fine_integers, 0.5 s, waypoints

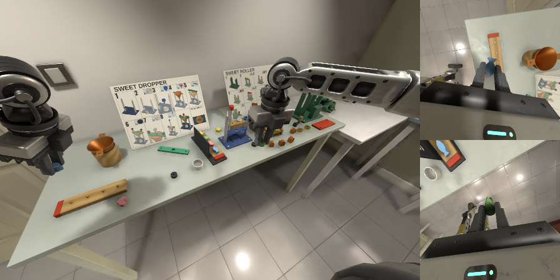R 419 -276 202, 0 0 -100, -3 -100 0, 22. L 429 294 237, 7 37 -93, 98 -18 0, 20. Base. Camera 121 -22 504, 74 -19 -65, -25 -97 0
41946,-27573,20156,-31378,511,-16,2181,42900,29361,23685,-22002,-18320,-4279,2009,0,0,0

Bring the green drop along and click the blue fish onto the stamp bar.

42125,-27432,20140,-31378,379,-3,1795,42959,29488,23615,-21918,-18404,-4255,1525,12031,1647,2725
